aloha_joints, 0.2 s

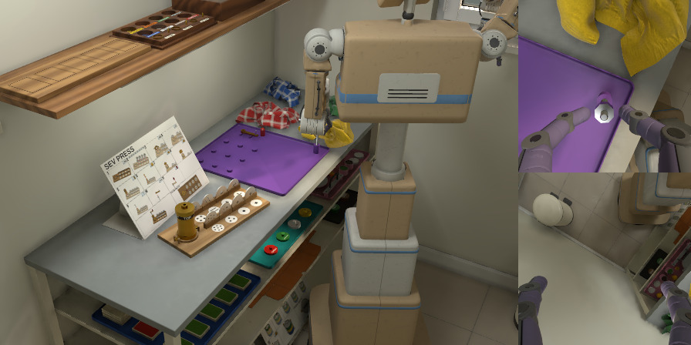R joints -30 144 19 110 -51 33 56, 361 -391 416, 0 0 -100, 0 100 0, 126, tips 0 -74 146, 0 74 147. L joints -3 2 -11 104 9 -89 87, 350 237 106, 21 -2 -98, -10 -100 0, 32, tips 0 24 146, 0 -24 146. Torso joints 754. Base. Camera -1859 436 1285, 85 2 -53, 2 -100 0
[-0.050, 0.030, -0.191, 1.812, 0.152, -1.548, 1.514, 0.25, 0.000, 0.024, 0.146, 0.000, -0.024, 0.146, -0.528, 2.505, 0.336, 1.928, -0.888, 0.575, 0.985, 1.00, 0.000, -0.074, 0.146, 0.000, 0.074, 0.147, 0.754, 0.000, 0.000, 0.000]

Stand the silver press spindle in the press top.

[-0.045, 0.029, -0.191, 1.806, 0.153, -1.547, 1.515, 0.18, 0.000, 0.018, 0.146, 0.000, -0.020, 0.147, -0.527, 2.505, 0.336, 1.928, -0.888, 0.575, 0.985, 1.00, 0.000, -0.074, 0.146, 0.000, 0.074, 0.147, 0.754, 0.000, 0.000, 0.000]
